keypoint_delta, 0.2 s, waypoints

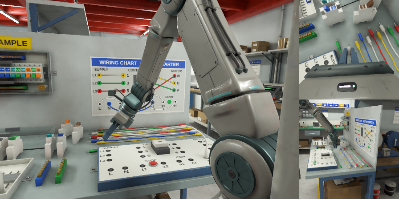R -162 243 675, -61 79 1, 3 1 100, 10. Base. Camera 292, 0 14 99, 100 -2 0

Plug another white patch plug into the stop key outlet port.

R459455479603545502599545482 B500500500
